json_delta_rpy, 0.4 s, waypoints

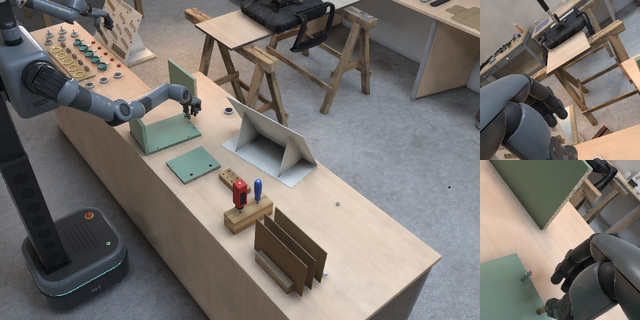R 704 -104 57, -1 0 -100, 92 40 -1, 18, tips 17 30 123, 25 65 124, 6 64 124, -13 40 67. L 555 422 339, 11 3 -99, -96 -26 -11, 36, tips 17 -21 124, 26 -73 125, 6 -73 124, -15 -74 121. Base. Camera -251 -1741 1466, 45 59 -67, 80 -61 1

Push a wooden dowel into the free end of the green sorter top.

{"right": {"position": {"x": 0.1, "y": 0.0, "z": -8.1}, "thumb": {"thumb_x": 0.1, "thumb_y": -0.4, "thumb_z": 0.3}, "index": {"index_x": 0.1, "index_y": 0.1, "index_z": 0.0}, "middle": {"middle_x": 0.0, "middle_y": -0.1, "middle_z": 0.0}, "ring": {"ring_x": -0.4, "ring_y": -0.1, "ring_z": -0.6}}, "left": {"position": {"x": -0.1, "y": -0.3, "z": 0.1}}}
